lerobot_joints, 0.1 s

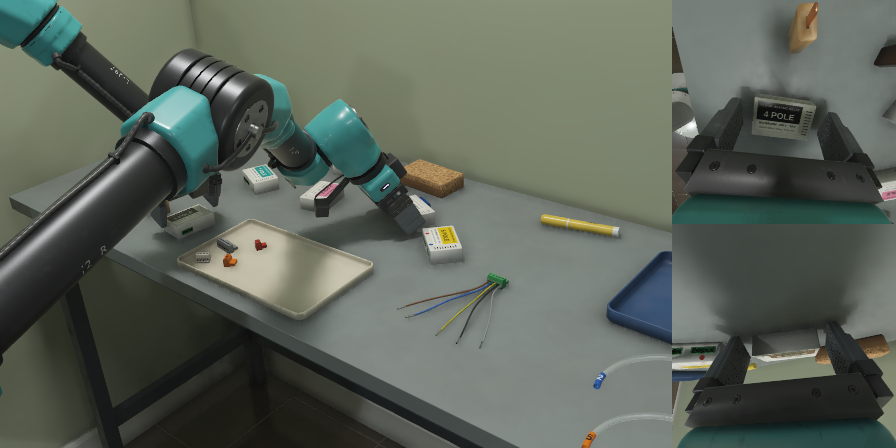R joints -10 73 61 -66 43 87, 892 -136 801, 42 -28 -86, 54 84 -1, 94. L joints -10 54 97 -58 49 -46, 700 182 823, 8 33 -94, 97 -23 0, 93. Camera -93 -788 1405, 69 56 -46, 59 -80 -8
{"right_j1.pos": -9.5, "right_j2.pos": 73.0, "right_j3.pos": 61.2, "right_j4.pos": -65.6, "right_j5.pos": 43.1, "right_j6.pos": 87.0, "right_grip.pos": 100, "left_j1.pos": -10.1, "left_j2.pos": 54.4, "left_j3.pos": 97.0, "left_j4.pos": -57.9, "left_j5.pos": 48.6, "left_j6.pos": -46.3, "left_grip.pos": 99}

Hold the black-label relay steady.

{"right_j1.pos": -9.5, "right_j2.pos": 73.0, "right_j3.pos": 61.3, "right_j4.pos": -65.6, "right_j5.pos": 43.1, "right_j6.pos": 87.0, "right_grip.pos": 100, "left_j1.pos": -9.6, "left_j2.pos": 55.6, "left_j3.pos": 97.1, "left_j4.pos": -59.6, "left_j5.pos": 48.0, "left_j6.pos": -44.3, "left_grip.pos": 99}
